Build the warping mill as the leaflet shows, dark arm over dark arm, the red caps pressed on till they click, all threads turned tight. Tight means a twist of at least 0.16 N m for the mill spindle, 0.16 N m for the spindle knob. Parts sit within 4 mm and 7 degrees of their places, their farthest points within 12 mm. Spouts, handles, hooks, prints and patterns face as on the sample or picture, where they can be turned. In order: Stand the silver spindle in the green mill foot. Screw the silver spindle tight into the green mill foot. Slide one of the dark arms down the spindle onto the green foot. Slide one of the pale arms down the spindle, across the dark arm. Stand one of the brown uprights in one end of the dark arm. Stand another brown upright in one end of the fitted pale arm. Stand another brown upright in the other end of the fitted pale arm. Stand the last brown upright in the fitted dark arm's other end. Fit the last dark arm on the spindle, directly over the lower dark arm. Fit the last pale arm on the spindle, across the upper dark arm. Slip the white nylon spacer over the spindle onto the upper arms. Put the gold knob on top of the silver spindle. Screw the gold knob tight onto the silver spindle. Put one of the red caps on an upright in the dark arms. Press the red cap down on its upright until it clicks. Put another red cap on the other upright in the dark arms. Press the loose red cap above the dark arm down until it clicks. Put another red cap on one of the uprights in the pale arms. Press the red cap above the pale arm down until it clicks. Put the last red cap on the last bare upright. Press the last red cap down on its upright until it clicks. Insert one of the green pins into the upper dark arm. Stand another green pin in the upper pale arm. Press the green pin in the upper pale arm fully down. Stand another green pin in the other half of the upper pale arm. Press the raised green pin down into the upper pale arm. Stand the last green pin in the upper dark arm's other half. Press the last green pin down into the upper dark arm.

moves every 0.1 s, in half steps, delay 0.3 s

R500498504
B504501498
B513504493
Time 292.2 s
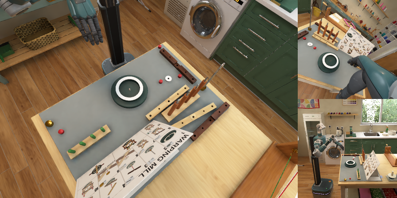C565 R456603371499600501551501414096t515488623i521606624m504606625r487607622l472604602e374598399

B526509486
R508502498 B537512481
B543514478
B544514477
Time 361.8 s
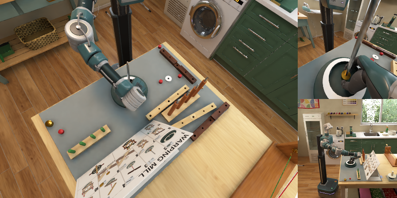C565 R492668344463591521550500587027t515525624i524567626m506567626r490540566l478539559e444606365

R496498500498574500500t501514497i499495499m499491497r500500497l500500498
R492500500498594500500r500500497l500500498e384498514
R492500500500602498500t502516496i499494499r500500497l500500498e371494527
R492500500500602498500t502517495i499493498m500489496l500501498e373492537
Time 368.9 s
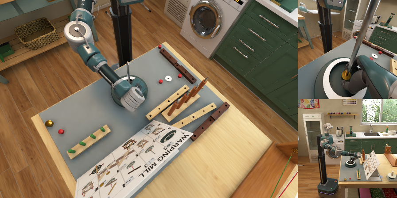C565 R491669344464590523553500585027t515525624i523567625m506567626r490540566l479539559e443608366

Rt502520494i499492497m499490496r500501498l500500498
Rt502519495r500500497l501500497
Rt502521494i499491497m499490496r500500497
R500498502498518500500t502521494i498490497m500489496r500500497l501501497
R500498500498544500500r500500497
R498498498500572498500l500500498
R496500498500594498500r500501497l500500498e390502514
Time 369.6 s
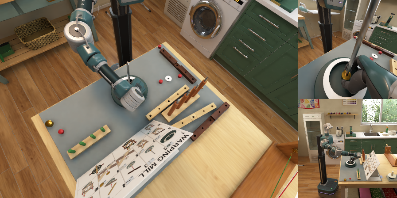C565 R491669344464590523553500585024t515527624i524565625m506566625r490540563l479539557e443608366

R494498498498606500500
R492498500498610500500t502525492i499489497m499488496r500501497l500501498
R492500500500610498500t502528490i499487496m499486495l500501498e368486553
R492500502500608498500t503530489i498485496m499485494r500501498e386474554
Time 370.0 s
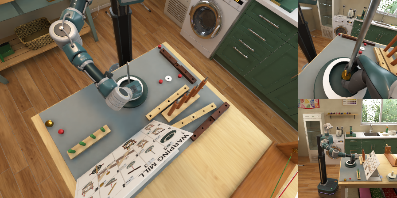C565 R491669344479591537587500550024t515527624i523565625m507566625r490540560l479540554e426609367

R494500504498594500500i498485495m499484493l500501499e414468547
R496498504498570500500r500501499
R496500502498552500500r500501499e467474521
R496500504500548500500
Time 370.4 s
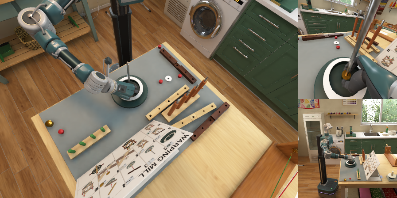C565 R491669344512591541596501471023t515527624i524565625m507566625r490541557l478541552e399606378

R496500504500548500500
R498500504500546500500
R498500506500546500500e485516515
R498500506500548500500
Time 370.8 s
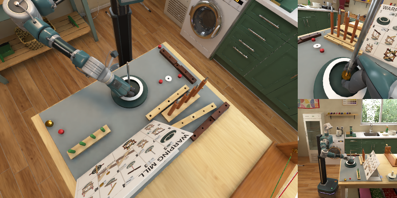C565 R491669344529591531573500432023t515527624i525565625m507566625r490542556l478542551e390600383

R498500506500548500500e490536512
R498500506500550500500
R498500506500556500500e504538502
R498498504498558500500
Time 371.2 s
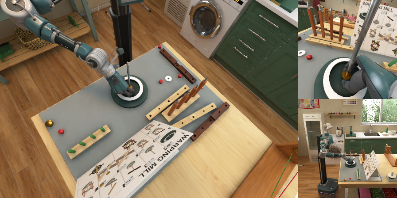C565 R491669344538591520546500411023t513528624i525564625m507566625r490542556l478542551e387601386

R498498504498550500500t509529489m498482492r499501500
R496498502500538500500
R496498502500522500500t512528489m498481491
hold
